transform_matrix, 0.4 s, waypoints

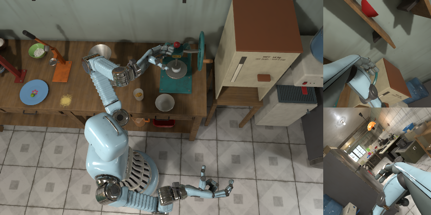R 563 -92 469, 42 90 -11, 90 -42 -5, 108, tips 16 23 126, 26 155 127, 7 155 127, -10 63 73, -21 60 65. L 325 404 646, 98 -14 -13, -11 -97 24, 108, tips 16 -23 126, 25 -155 127, 7 -155 127, -11 -156 122, -28 -156 103. Camera 366 -231 1571, -6 38 -92, 100 6 -4
right matrix: 0.094 0.904 0.418 0.563 0.080 -0.425 0.902 -0.092 0.992 -0.051 -0.112 0.469; gripper: 0.108; thumb: 0.016 0.023 0.126; index: 0.026 0.155 0.127; middle: 0.007 0.155 0.127; ring: -0.010 0.063 0.073; little: -0.021 0.060 0.065
left matrix: 0.155 -0.106 0.982 0.325 0.220 -0.966 -0.139 0.404 0.963 0.238 -0.127 0.646; gripper: 0.108; thumb: 0.016 -0.023 0.126; index: 0.025 -0.155 0.127; middle: 0.007 -0.155 0.127; ring: -0.011 -0.156 0.122; little: -0.028 -0.156 0.103

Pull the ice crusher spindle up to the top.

right matrix: 0.017 0.910 0.414 0.553 0.089 -0.413 0.906 -0.070 0.996 0.021 -0.088 0.453; gripper: 0.088; thumb: 0.016 0.037 0.127; index: 0.026 0.137 0.128; middle: 0.007 0.137 0.127; ring: -0.010 0.063 0.072; little: -0.020 0.061 0.063
left matrix: 0.259 -0.083 0.962 0.335 0.154 -0.980 -0.126 0.392 0.954 0.180 -0.241 0.653; gripper: 0.088; thumb: 0.016 -0.037 0.127; index: 0.025 -0.137 0.128; middle: 0.006 -0.138 0.127; ring: -0.011 -0.138 0.122; little: -0.028 -0.140 0.106
